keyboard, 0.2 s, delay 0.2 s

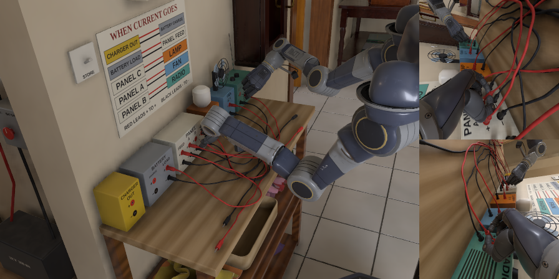R 100 693 1442, -57 78 26, -41 -1 -91, 2, tips 18 35 107, 18 57 108, 7 46 63, -10 43 55, -22 42 51. L -71 701 1112, -55 79 29, -47 -1 -88, 1, tips 18 -35 106, 20 -56 108, 6 -45 63, -10 -44 56, -22 -42 51. Base. Camera 757, -4 52 85, 100 7 0

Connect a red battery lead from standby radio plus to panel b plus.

R> a5 f2 x2 L> a3 f2 w3 x1 thumb 1 -4 -3 index 1 4 -3
